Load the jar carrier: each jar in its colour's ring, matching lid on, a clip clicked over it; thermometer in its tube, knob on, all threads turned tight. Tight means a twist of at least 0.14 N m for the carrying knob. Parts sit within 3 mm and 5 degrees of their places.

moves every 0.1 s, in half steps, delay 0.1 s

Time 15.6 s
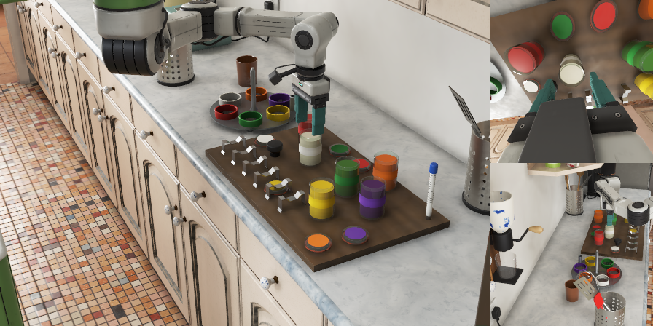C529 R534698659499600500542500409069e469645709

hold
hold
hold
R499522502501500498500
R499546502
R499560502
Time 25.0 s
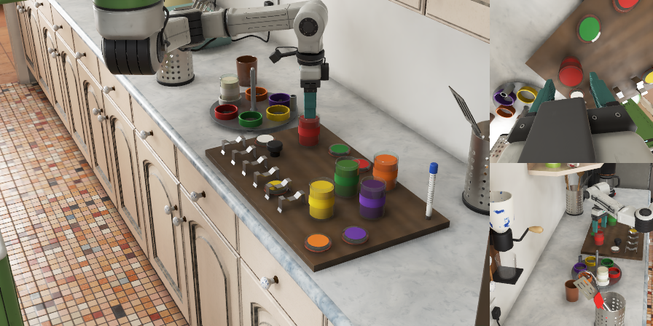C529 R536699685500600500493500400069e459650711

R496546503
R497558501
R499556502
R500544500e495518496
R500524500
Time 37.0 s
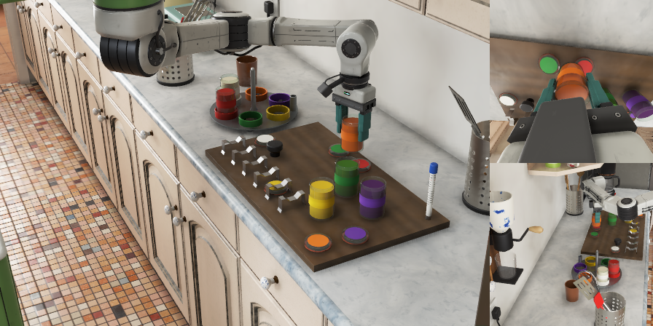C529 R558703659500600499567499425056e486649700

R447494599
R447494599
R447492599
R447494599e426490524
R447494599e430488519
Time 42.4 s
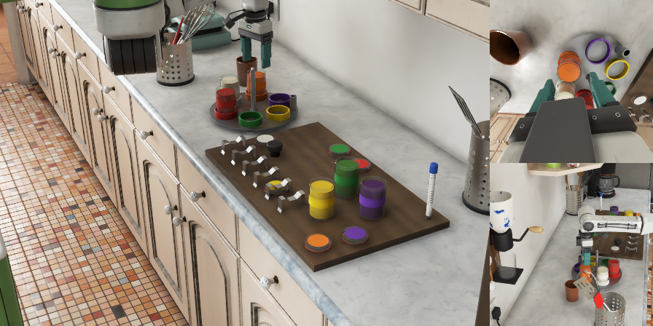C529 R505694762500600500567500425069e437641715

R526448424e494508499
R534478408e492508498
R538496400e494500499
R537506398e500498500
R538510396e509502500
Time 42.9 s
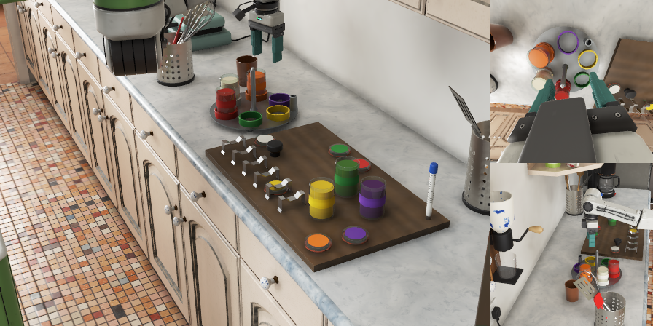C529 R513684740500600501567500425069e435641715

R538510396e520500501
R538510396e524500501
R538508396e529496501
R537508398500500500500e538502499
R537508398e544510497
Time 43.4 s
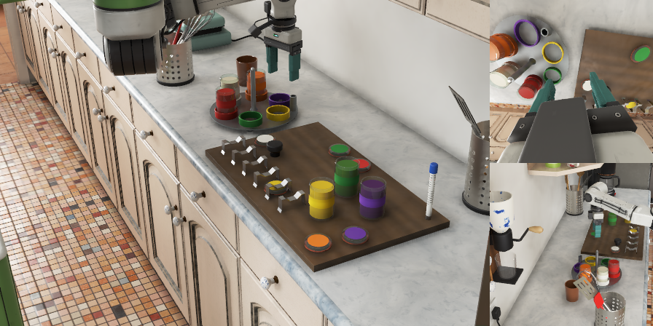C529 R522687712500600501567501425069e440641715

R538508399e554512495
R538508399e559508493
R537508398e563508491
R535508397e564512487
R537508398e571510483
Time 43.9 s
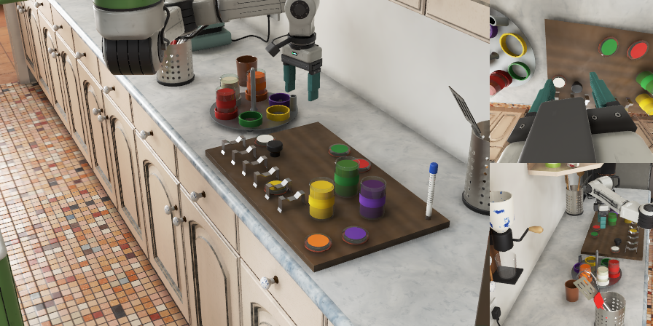C529 R532689685500600501567501425069e454643714

R538508399e575510479
R537508398e580510472
R537508398e579508470
R537508398e579506465
R537508398e580508459
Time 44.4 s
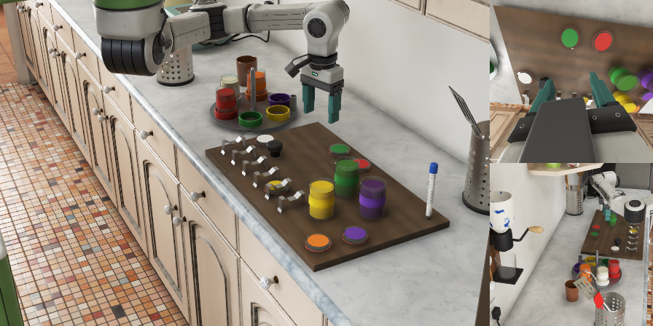C529 R542692658499600501567501425069e475645707

R537508398e581506453
R537508398e582504447
R538506400e576506444
R536506400e575504439
R537506398e574502431
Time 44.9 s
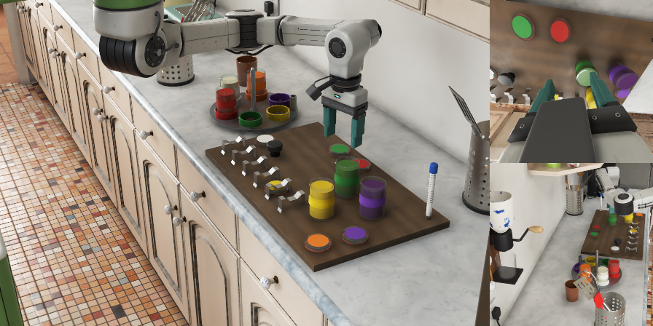C529 R552694630499600501567501425069e497646694

R537508398e568502429
R538508399e564502424
R533510409e555498429
R526514424
R518514449
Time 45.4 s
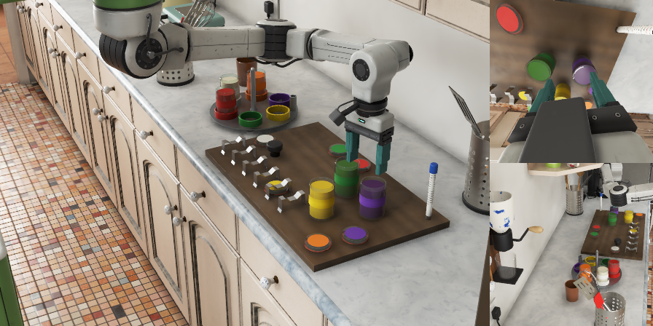C529 R561696605499600501567501425069e514646674

R511512472
R505508489
hold
hold
hold
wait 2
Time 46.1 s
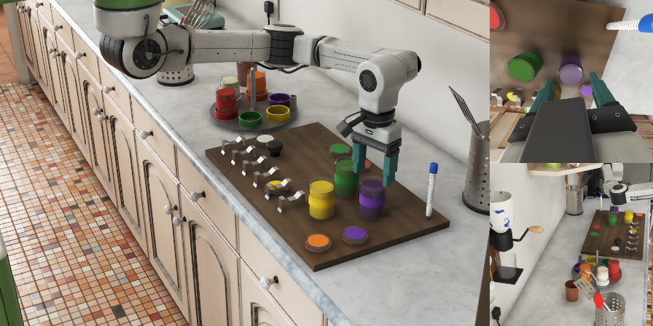C529 R563699599500600501567501425069e518648667

hold
R499522502
R499546502498500499500
R499560502
R499558502e491528500
R500544500e494520499
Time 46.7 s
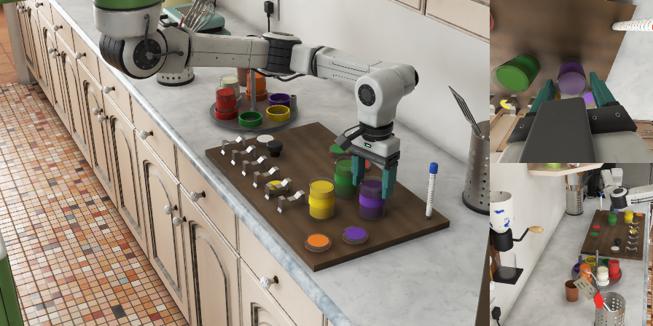C529 R563708599500600500567500425069e517653668

R500524500e499508497
R500510500
hold
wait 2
R498498499500500500460
R498498499500500500460
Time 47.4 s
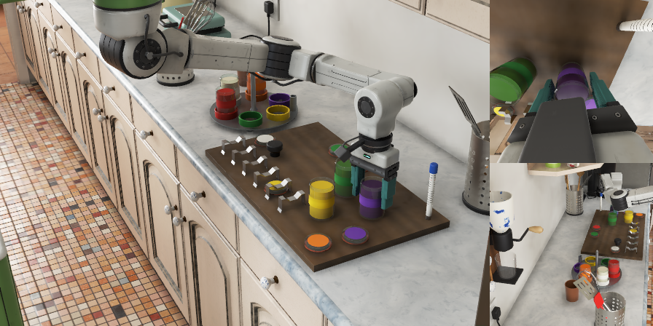C529 R563713599500600500567500425069e516655667

R500498500500500500460
hold
hold
R498500499500500500460
R498500499500500500490
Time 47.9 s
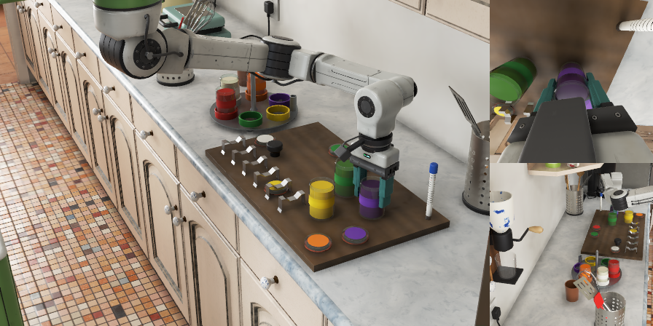C529 R563713599500600500567500425056e516655667

R498500499500500500490
R500486500500502500490
R500462500
R499430506500504500500
R494406517500508500500
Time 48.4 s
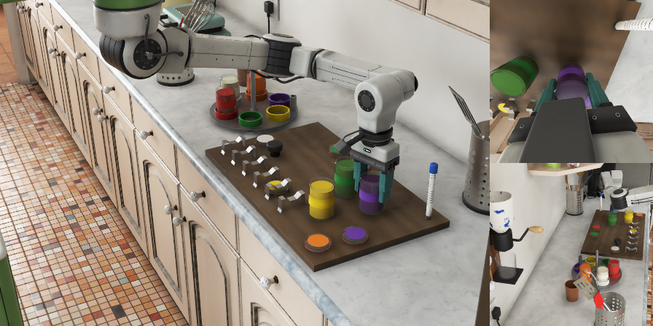C529 R563708600500600500566500425056e516654668

R490398535500512500500e493448532
R484408556500514500500e482446547
R478428576500516500500e467458559
R473452591500516500500e452458570
R470476601499516502500e437462578
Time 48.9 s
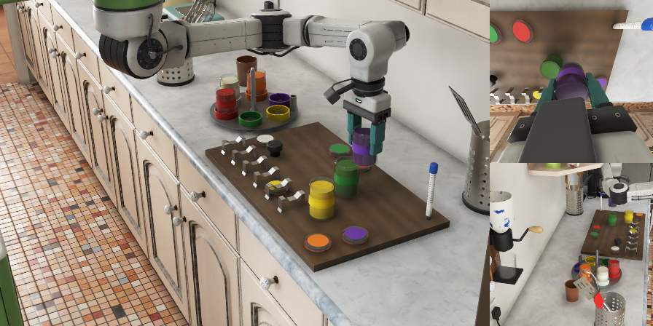C529 R559686613501600500556499417056e513642678

R471494606499516502500e430476575
R470504608502516501500
R468508607502516501500
R469508605500518500500
R471508606500518500500e419504552
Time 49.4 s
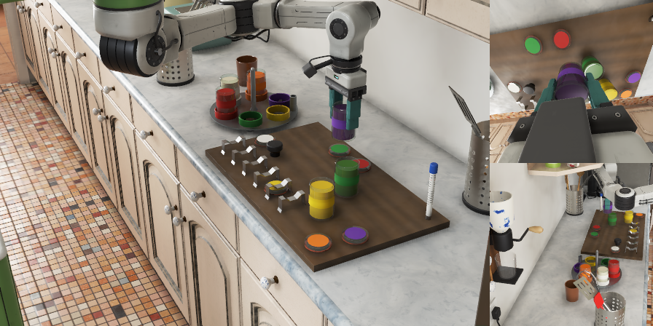C529 R551686642500600500543500410056e494638697

R470508608502518501500e423498545
R470508608502518501500e426498537
R471508606500516500500e423500534
R471506606500516500500e426500528
R468506607500518500500e429506523
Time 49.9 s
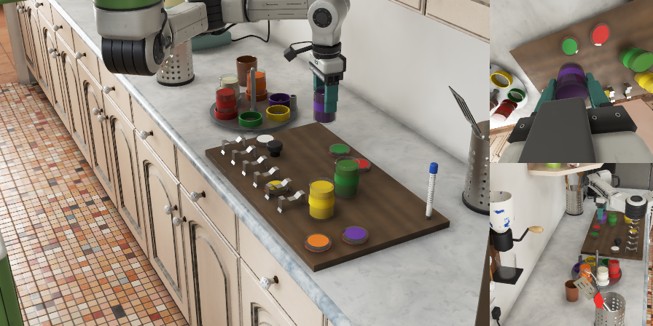C529 R543688671500600499527499404056e473639709

R469508605502518501500e436512518
R471508606502518501500
R471508606500518500500
R470508608501518498500
R468508607503516499500e456494508
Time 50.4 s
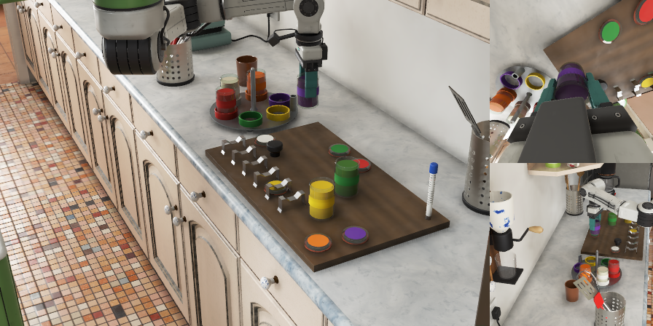C529 R535691699499600499511499401056e456641713

R469506605502516501500e462492506
R471506606500516500500e470502503
R471508606500516500500
R469512605502516501500
R470518603503516499500
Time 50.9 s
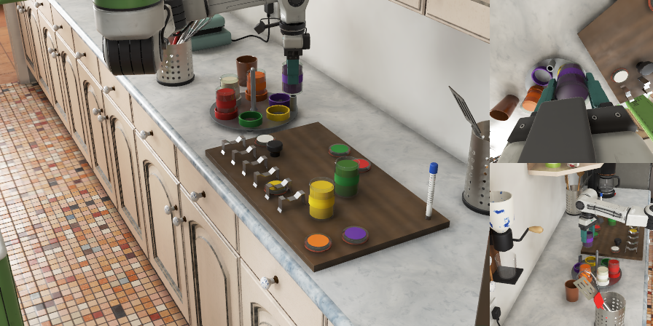C529 R528694728499600499496499400056e447641715

R472526602501516498500
R476536586500514500500
R484546561502510501500e510508498
R491544536502508501500
R497528516
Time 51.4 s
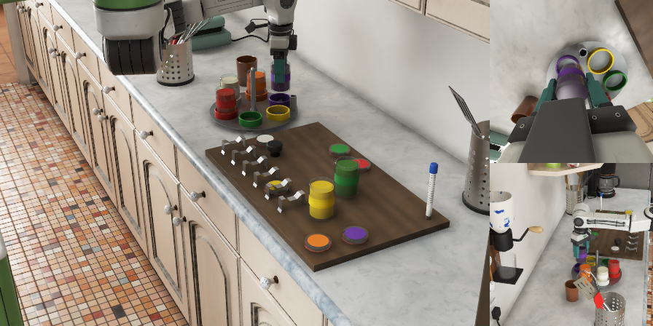C529 R521704750499600500484500401056e447643714

R501514503
R501504498
hold
hold
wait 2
R500510500
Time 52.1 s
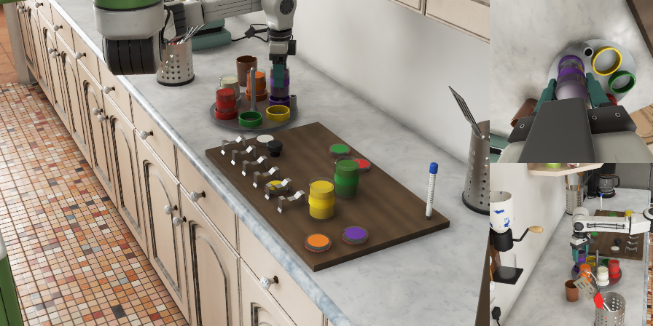C529 R521707751499600500483500401056e447645714

R500522500501500498500
R500530500
R500528500
R500520500
R500512500
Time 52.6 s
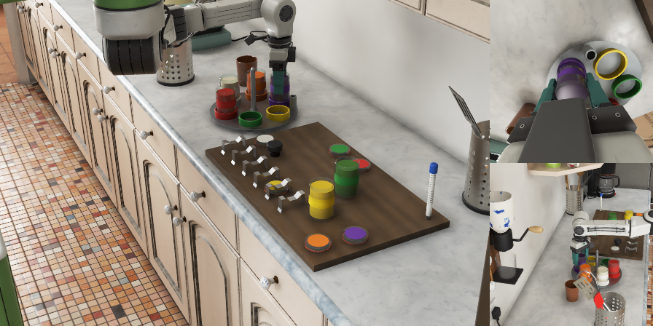C529 R521713751500600500483500401056e448648713

R500504500
hold
hold
R501502498500500500513
hold
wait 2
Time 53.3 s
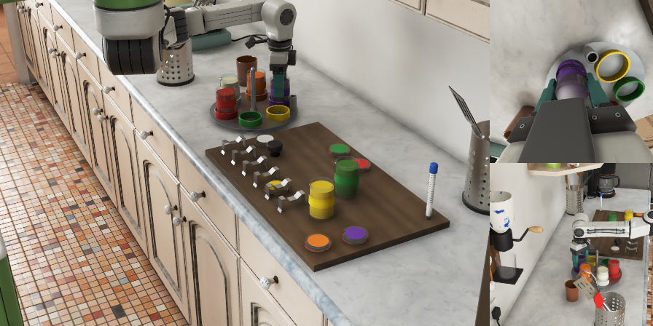C529 R521714751500600500483500401058e448649713

R498500499
hold
R500486500
R500462500
R500434500
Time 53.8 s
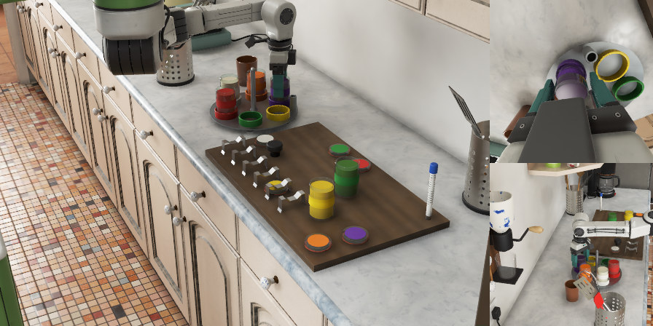C529 R521713751500600500483500402069e448649713

R499410497e491450509
R504408478e494454508
R511424450e494480504
R519454425e493496501
R523482407e496504500
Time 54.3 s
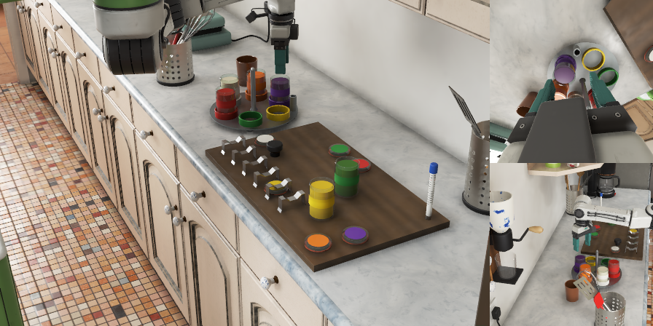C529 R523692744500600501483501401069e446640715

R526498397e503508499
R528506393e508514497
R527504395e515514496
R527504395e522516495
R525504394e527514495
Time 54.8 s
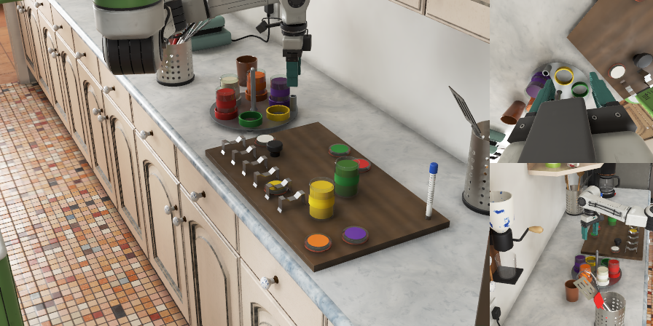C529 R530692717500600501483501401069e447642715

R525504394e534512494
R527504395e539512492
R527504395e547512490
R527504395e550510489
R527504395498500499500e556510485
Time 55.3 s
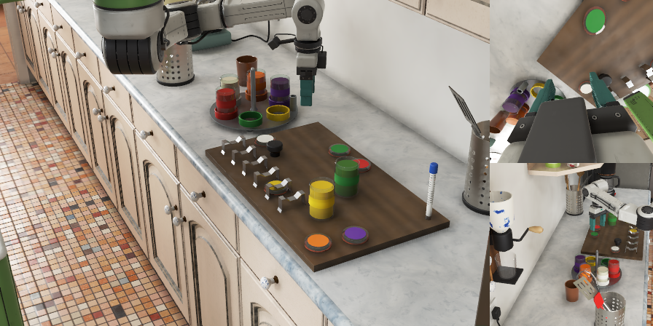C529 R536693688500600501483501401069e457646713

R527504395e561512481
R525504394e564508478
R525504394
R527504395
R527502395
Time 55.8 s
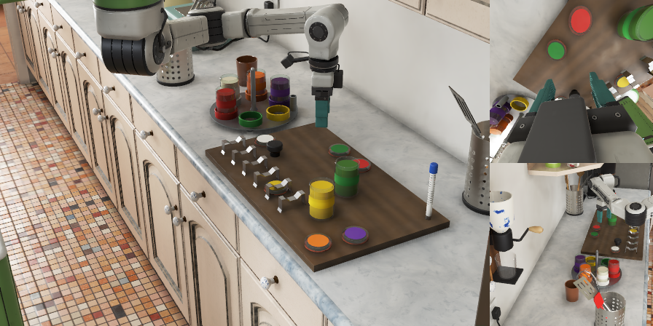C529 R543695660500600500483500401069e473648707

R527502395
R527504395e577502453
R526504397e573498451
R522506406e568500448
R518508422
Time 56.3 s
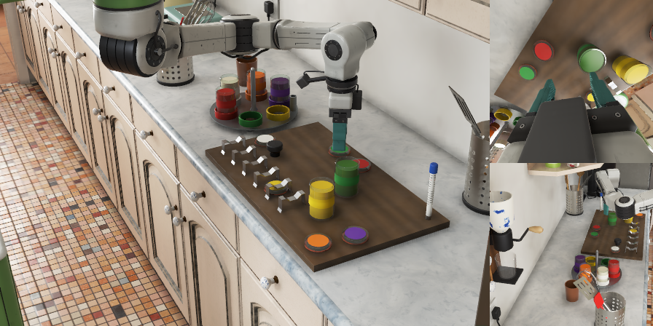C529 R550696632500600500483500401069e494649695

R513512446
R507512472
R503510490
hold
hold
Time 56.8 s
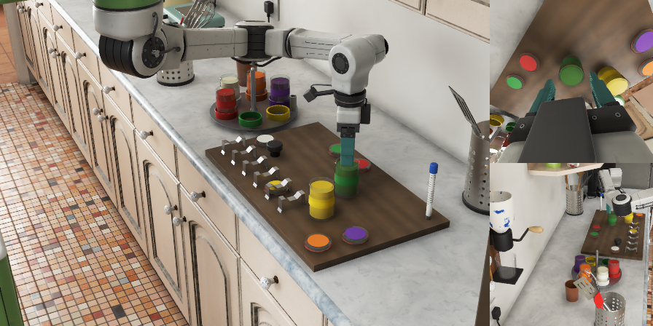C529 R552699623500600500483500401069e502651687

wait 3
R498524499
R498548499
R500560500
R500558500499500502500
R500542500e495516497
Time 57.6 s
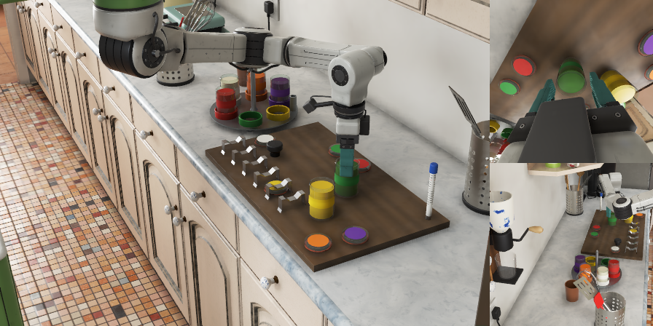C529 R552707623500600500483500401069e501656687

R500524500
R500508500
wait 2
R500500500500500500460
R500500500500500500460
R500500500500500500460
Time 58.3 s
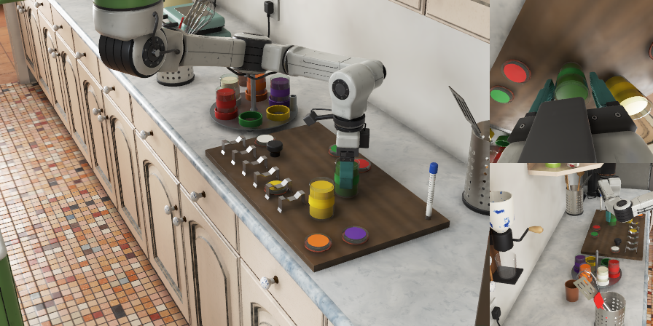C529 R552713623499600500483500401069e500659686

hold
R500498500500500500460
R500498500500500500490
R497494501500500500490
R494478508500500500490
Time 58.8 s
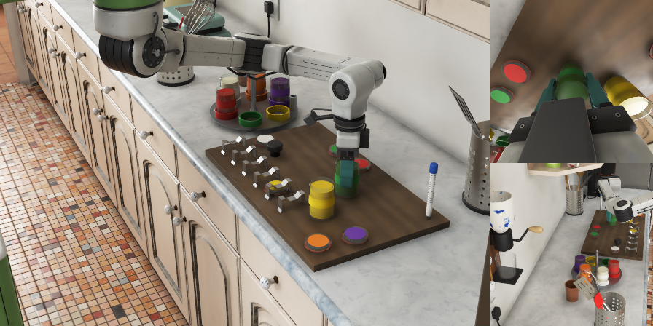C529 R552713623499600500483500401056e500659686

R488460521
R474456548
R459460575
R451470592e423484562
R447482594e416484559
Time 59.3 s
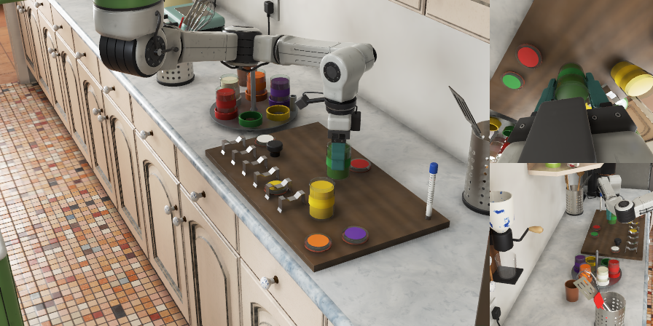C529 R547705632500600500483500401056e492656694

R447490594e409490554
R447492594e406494546
R447494594e405492540
R447494594e405490534
R447494594e404488529
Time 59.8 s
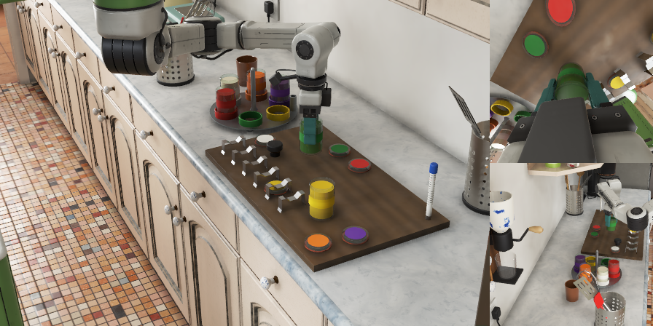C529 R533703658500600499483499401056e468653708

R449492595503500499500
R449492595
R449494595
R447492594
R447492594e419484503
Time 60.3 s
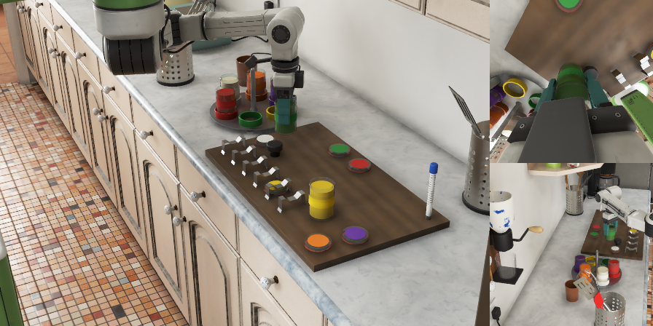C529 R519701684500600500483500402056e443651713

R447494594e427482500
R448496597e433484496
R449502595e441490493
R449508591e451494491
R458518573e460502491
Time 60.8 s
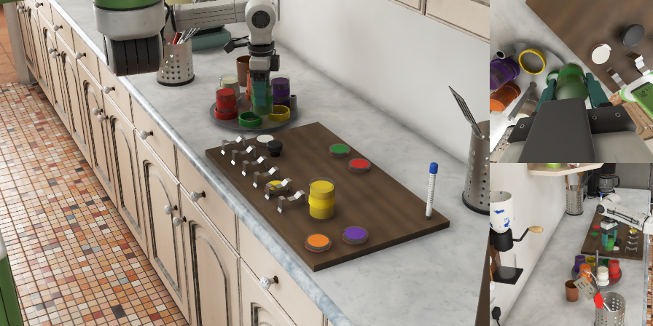C529 R506701709500600500483500401056e423648713

R469524554
R485524531
R494516513
hold
hold
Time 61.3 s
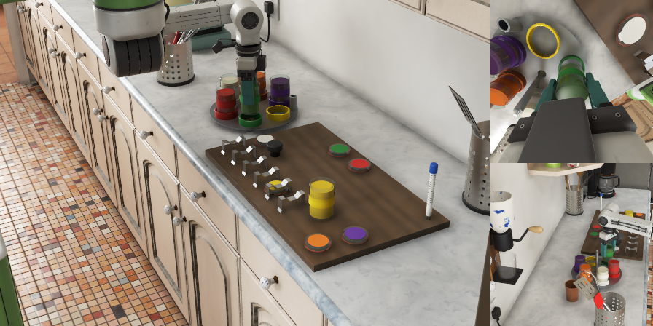C529 R499706722500600500483500401056e417650711

R501498498
hold
hold
R499510497
R499524497
R501532498
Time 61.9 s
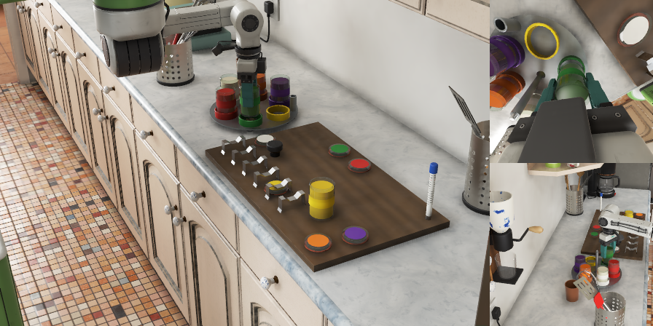C529 R499709722500600500483500401056e417650711

R500528500
R500522500
R500514500
hold
hold
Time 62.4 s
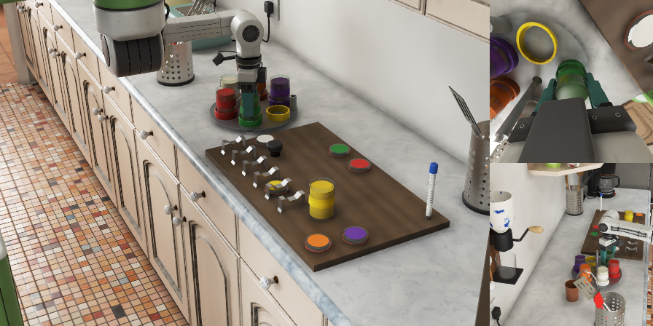C529 R499715722500600500483500401056e417654710

R500504500500500500513
hold
hold
hold
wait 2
R500484500
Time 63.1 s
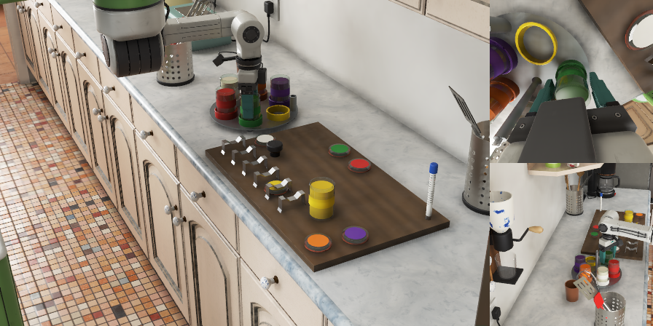C529 R499715722500600500483500401069e417655710

R500460500
R499430497e499458511
R501406494e500442513
R508406475
R518428444
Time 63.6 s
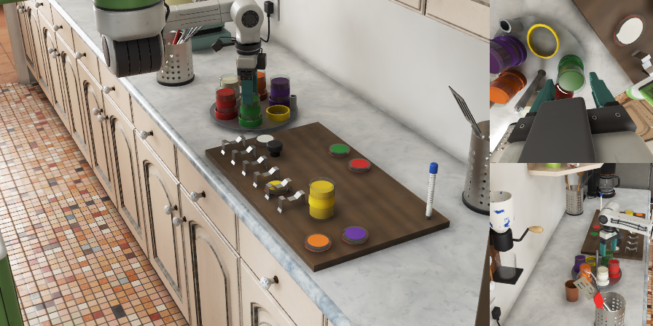C529 R499702721500600500483500401069e417647712

R525460417
R529486400
R532500393e546508507
R533504391e555508507
R533504391e564506507
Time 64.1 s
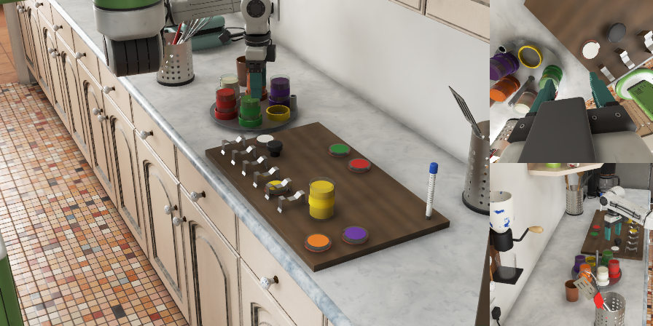C529 R506692700500600500483500401069e425644714

R532506393
R532506393e580506501
R535504392e589482501
R535504392e595476497
R532504393e602490487
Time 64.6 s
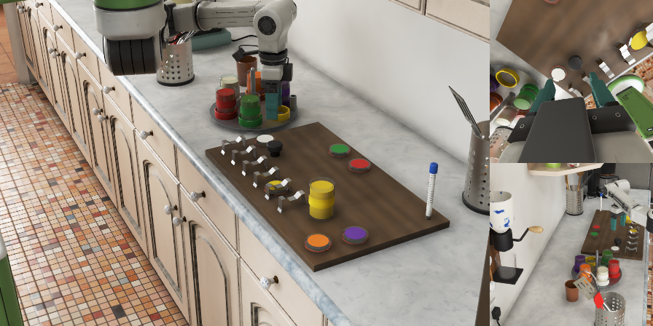C529 R514693671500600501483501401069e445644715

R532504393e607506477
R533504391e612510468
R533504391e610510462
R532504393e607512454
R532504393e607508445
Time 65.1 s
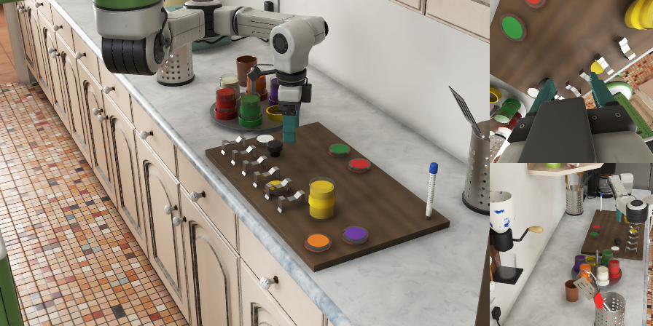C529 R523695642500600501483501401069e474644708

R532504393e604504437
R532504393e600506428
R532502393e593504423
R530506401e579508425
R527508417e561508434
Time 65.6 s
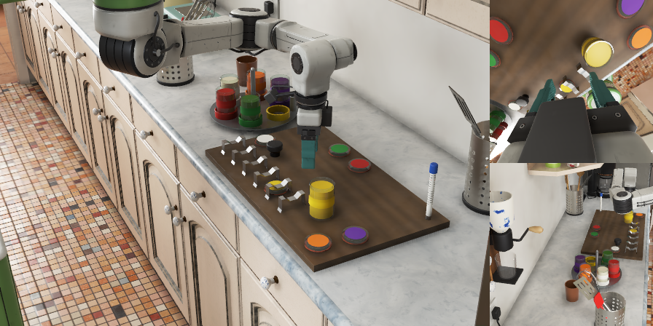C529 R531696613499600501483501401069e502645689

R517512442e539510452
R509512469498500499500e518506477
R503510490
R501504498
hold
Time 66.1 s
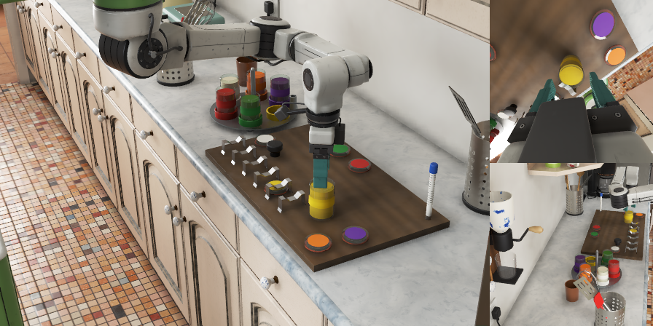C529 R535699600500600500483500401069e511647679

hold
hold
hold
R499522502
R501546503
R502560501
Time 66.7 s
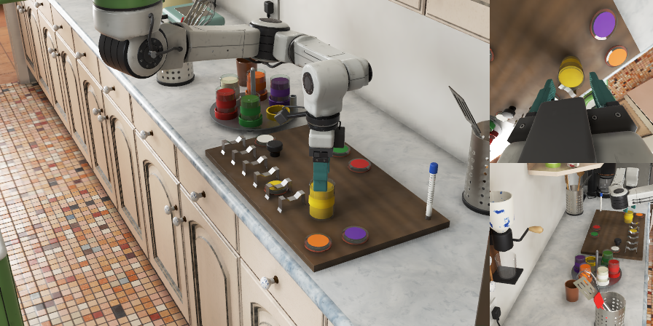C529 R535702600500600500483500401069e511648679

R500558500
R500542500
R500522500
R500508500
hold
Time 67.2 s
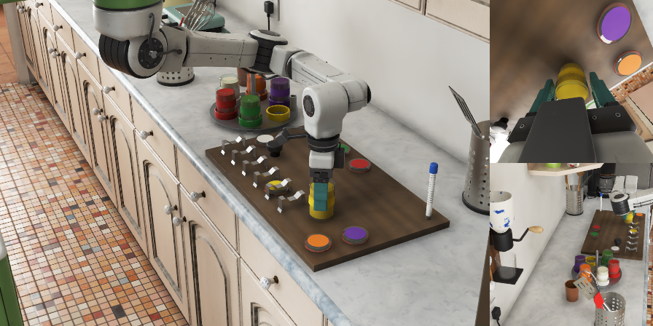C529 R535713600500600500483500401069e509655678

hold
R498500499
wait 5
R499500502500500500460
R499500502500500500460
R498500499500500500460
